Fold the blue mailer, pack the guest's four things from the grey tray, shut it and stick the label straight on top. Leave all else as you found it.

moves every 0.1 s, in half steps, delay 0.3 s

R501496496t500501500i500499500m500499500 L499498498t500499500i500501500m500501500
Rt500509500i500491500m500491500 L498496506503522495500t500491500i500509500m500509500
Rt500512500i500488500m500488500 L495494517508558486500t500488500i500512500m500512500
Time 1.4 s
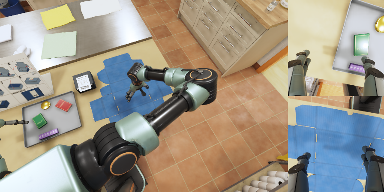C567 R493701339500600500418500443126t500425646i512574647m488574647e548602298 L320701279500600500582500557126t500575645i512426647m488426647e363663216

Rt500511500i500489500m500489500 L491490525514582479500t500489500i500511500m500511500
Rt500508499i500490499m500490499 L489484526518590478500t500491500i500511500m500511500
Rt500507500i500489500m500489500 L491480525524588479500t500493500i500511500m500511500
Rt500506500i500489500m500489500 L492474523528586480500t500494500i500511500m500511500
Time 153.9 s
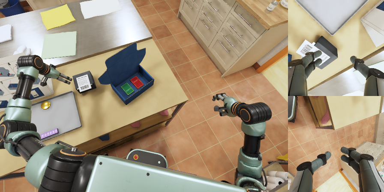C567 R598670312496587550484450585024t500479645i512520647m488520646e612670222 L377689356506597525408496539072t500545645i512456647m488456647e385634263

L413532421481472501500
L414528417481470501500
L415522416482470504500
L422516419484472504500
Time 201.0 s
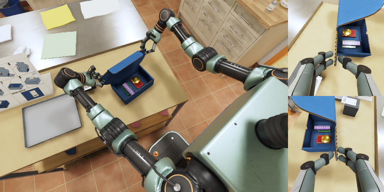C567 R503679404450580467435490575008t500486646i512511647m488513646e579642359 L440679349538580546568510427010t500513645i512485646m488487647e475644267

Rt500501499i500498499m500498500 Lt500500501i500504500m500505500
Rt500505498i500495498m500498499 Lt500501500i500504500m500500499
Rt500508496i500491496m500495497 Li500505500m500500499
Rt500511494i500490495m500493496 Lt500497499i500501500m500503499
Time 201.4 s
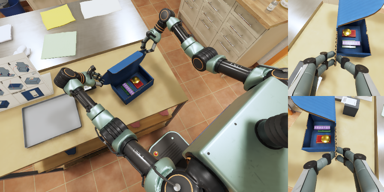C567 R503678404450580467435490575000t500490646i512508648m488508647e579642359 L440679349538580546568510427001t500509646i512490646m488491647e475644267

Rt500511495 Lt500492497i500502498m500506498
Rt500511495i500490496m500493497 Lt500488495i500505497m500509497
Lt500487494i500507496m500510496
Lt500489495
hold
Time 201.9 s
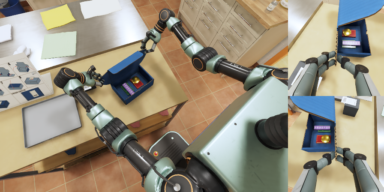C567 R503679404450580467435490575000t500492645i512507647m488507646e579642359 L440679349538580546568510427000t500509646i512492646m488493647e475644267

Li500507497m500510496
R506498491499512498500 L508498492497486495500
R516500479491534496500 L522500481494462490500
R523502469487550495500 L530502473492444483500
R524502465485554494500 L537504470492438481500
R520504464482556497500 L538506475495438478500
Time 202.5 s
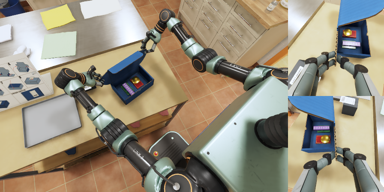C567 R504679404449581470439492579000t500492645i512507647m488507646e579643358 L441679348536580548573507432000t500508645i512492646m488493647e475646266

R514508464479556501500 L542510480498438475500i500504498m500513494
R510510461477554502500i500493497m500490496 L543512485503440472500
R507510458476554504500 L546514489510442471500m500512495
R501514457477554508500 L547518494518444472500
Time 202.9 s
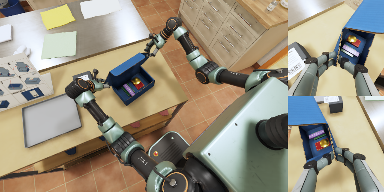C567 R508679397442579482475503597000t500492645i512505646m488509647e588658350 L447680343523579557595494470000t500508645i512494645m488491647e483661256

R495516455479552517500 L548520498524446471500
R491516454479548524500 L547520504533452469500
R489514456478544529500 L542518513538464465500
R485514461476538535500 L531514514533478467500
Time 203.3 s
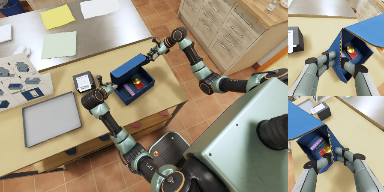C567 R510681390433574495512518598000t500491646i512505646m488509646e595668339 L457681341511569571597476509000t500509646i512494645m488493646e495672246

R481512464472530542500 L518510511520490478500t500485493i500504499
R482510473476520537500 Li500508498m500514496
R487506486
hold
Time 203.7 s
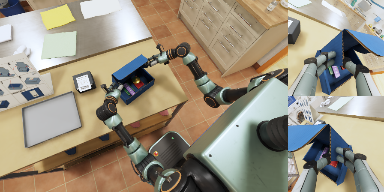C567 R507683382419558508535537586002t500489646i512508647m488509646e602677324 L463683343504551586586454523007t500514648i512491646m488488647e509679236

R493502494 L505504505503504497500
hold
hold
R504514485503496511500 L516516496512506503500
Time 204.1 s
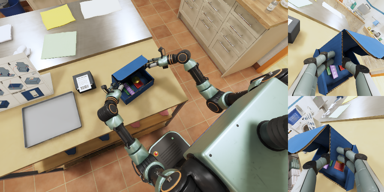C567 R506683380414550511537547581006t500487647i512509647m488511647e606680317 L463683343503549587585453524007t500513647i512490647m488487648e510680235

R514528477513494520500 L524530488522506512500
R518536472517494523500 L528538480525506515500
R517538474517494523500 L525540482525506515500
R514542479517492521500 L521544485523508514500
